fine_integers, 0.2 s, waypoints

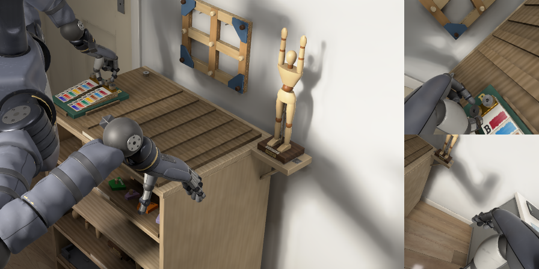R 340 -360 257, 0 0 -100, 94 34 0, 96, tips 15 -12 123, 21 106 124, 4 106 125, -13 107 122, -28 104 102. L 310 544 80, 0 0 -100, -93 -37 0, 13, tips 16 -27 125, 16 -66 125, 7 -45 63, -10 -43 56, -22 -42 51. Base. Camera 126 -1453 1109, 21 82 -53, 97 -23 4
34036,-36012,25683,18004,25700,11,9600,1495,-1205,12306,2111,10565,12424,395,10632,12532,-1254,10668,12163,-2815,10435,10223,30964,54373,8049,25958,-17642,68,1328,1577,-2685,12452,1553,-6555,12517,689,-4469,6313,-1003,-4327,5560,-2188,-4188,5082,0,0,0

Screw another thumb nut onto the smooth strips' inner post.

34097,-35974,25675,18010,25710,7,9600,1492,-1200,12307,2113,10562,12425,393,10631,12533,-1256,10665,12164,-2816,10434,10224,30936,54510,7941,29418,-10970,76,1319,1599,-2652,12455,1540,-6542,12505,689,-4469,6513,-1033,-4271,5580,-2134,-4145,5113,-1,-4,1
